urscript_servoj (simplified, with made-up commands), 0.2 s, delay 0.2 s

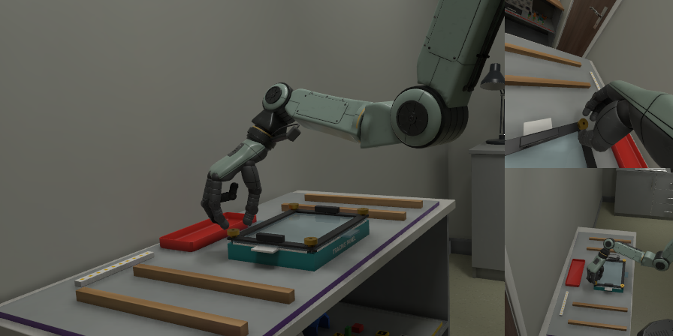R joints 36 16 85 32 -83 -61, 573 -225 97, 0 1 -100, 90 44 0, 30, tips 20 31 148, 31 81 150, 8 81 150, -13 48 79. Torso joints 742. Base. Camera 275 878 370, 22 -96 -15, -97 -22 -6
servoj([0.6317, 0.2832, 1.4759, 0.5646, -1.4506, -1.0594])
rq_move(188)
set_thumb([0.020, 0.031, 0.148])
set_index([0.031, 0.081, 0.150])
set_middle([0.008, 0.081, 0.150])
set_ring([-0.013, 0.048, 0.079])
set_torso([0.742])
set_base([0.000, 0.000, 0.0000])

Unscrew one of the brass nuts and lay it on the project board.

servoj([0.5353, 0.1485, 1.6574, 0.2758, -1.2247, -0.4569])
set_ring([-0.013, 0.049, 0.079])
